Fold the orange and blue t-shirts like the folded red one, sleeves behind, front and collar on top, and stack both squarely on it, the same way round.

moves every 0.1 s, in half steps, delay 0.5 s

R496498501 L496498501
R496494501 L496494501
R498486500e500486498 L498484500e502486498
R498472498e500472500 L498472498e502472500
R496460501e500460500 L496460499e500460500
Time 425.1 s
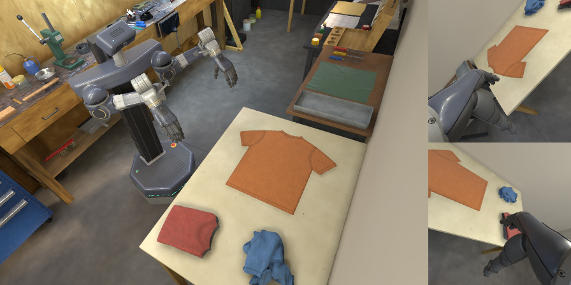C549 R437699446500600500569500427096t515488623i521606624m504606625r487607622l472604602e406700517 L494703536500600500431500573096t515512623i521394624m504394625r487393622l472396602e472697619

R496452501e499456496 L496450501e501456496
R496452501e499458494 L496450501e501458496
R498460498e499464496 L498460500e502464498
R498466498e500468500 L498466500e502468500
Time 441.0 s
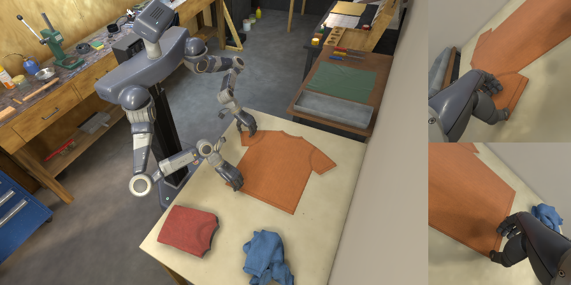C549 R498759415502600499586498448042t515519624i521576625m504575625r488576622l472578609e405720393 L519759491502600499414502552041t514481624i521425625m504425626r488424622l473422609e512712583

R498506500 L500506500
R498506500 L498506500500500500500
R498506500 L498504502
R498506500 L498506502
R498508500m500501500 Lt501501501
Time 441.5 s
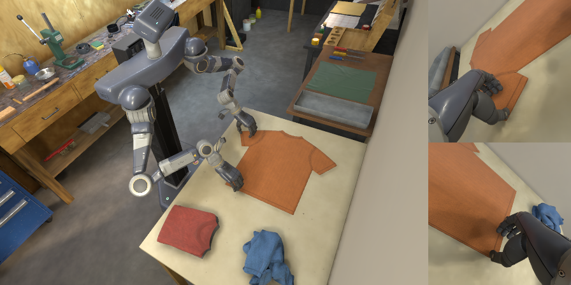C549 R498760415502600499586498448042t515519624i521576625m504575625r488576622l472578609e404720393 L519760491502600499414502552041t514481624i521425625m504425626r488424622l473422609e512713583

hold
hold
Rt500499501i500499500
Lt501502500
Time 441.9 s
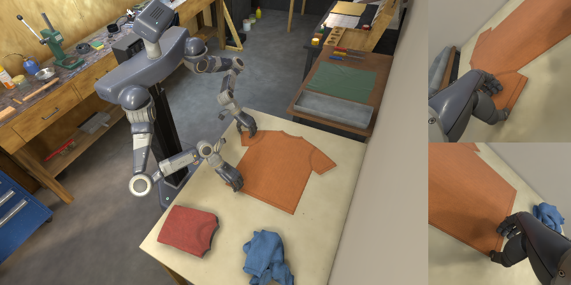C549 R498761415502600499586498448042t515519624i521576625m504575625r488576622l472578609e404721393 L519761491502600499414503551041t515481624i521425625m504425626r488424622l473422609e512713583

hold
Rt500498500
hold
Lt501502501
Rt500500501i500498501m500499501r500498500l500499500 Lt501501501i500502500m500502500r500502500l500501500
Rt500504500i500495500m500496500r500495500l500496500 L498504500t501496500i500505500m500506500r500505500l500504500
R498506500m500495500r500495500 Lt500495500r500505500
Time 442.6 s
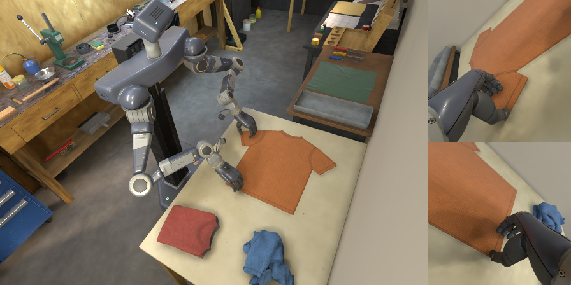C549 R498761415502600499586498448042t515519624i521575625m504575625r488576622l472578609e404721393 L519761491502600499414502551041t515481624i521425625m504425626r488424622l473422609e512713583

Rt500505500i500493500m500495500r500495500l500496500 Lt500495500i500505500m500506500r500505500l500504500
Ri500494500m500495500r500495500l500496500 Li500505500m500506500r500505500l500504500
Rt500504500i500494500m500495500r500495500l500495500 Lt501495500i500505500m500506500r500505500l500505500
Rt500505500i500493499m500495500r500495500l500495500 Lt501494500i500505500m500506500r500505500l500505500
Rt500505500i500494500m500495500r500495500l500495500 L500504502i500505500m500506500r500505500l500505500
Rt500505500i500494500m500495500r500495500l500495500 Lt501493500i500505500m500506500r500505500l500505500
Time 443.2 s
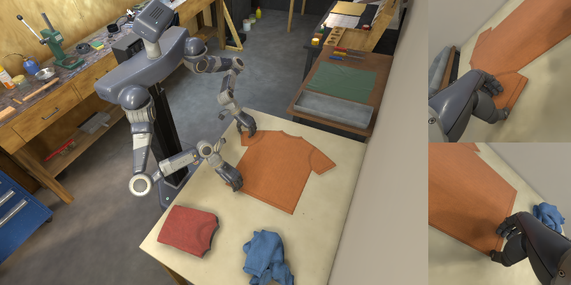C549 R498761415502600499586498448036t515520624i521571625m504571625r488571622l472575609e404721393 L519761491502600499414502551035t514480625i521429625m504430626r488429622l473426609e512713583

Rt500506500i500495500m500495500r500495500l500494500 L500504500t500493500i500505500m500506500r500505500l500505500
R500506500t500506500i500494500m500496501r500495500l500494500 Lt500493499i500506500m500506499r500505500l500506500
Rt500507500i500494500m500496501r500495500l500494500 Lt500493499i500506500m500507499r500505500l500506500
Rt501507500i500494500m500495500r500494500l500494500 Lt500493500i500506500m500506500r500505500l500506500
